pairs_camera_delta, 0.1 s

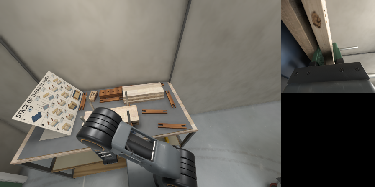R -189 196 679, -18 -70 69, 0 -70 -71, 27. Base. Head -12 46. Camera 727, 0 -70 -72

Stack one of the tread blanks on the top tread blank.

position x=+2 y=+8 z=-6 rotation rx=-0.2 ry=+0.0 rz=+0.1 grip=+1 | head pan=-0.1 tilt=+0.0
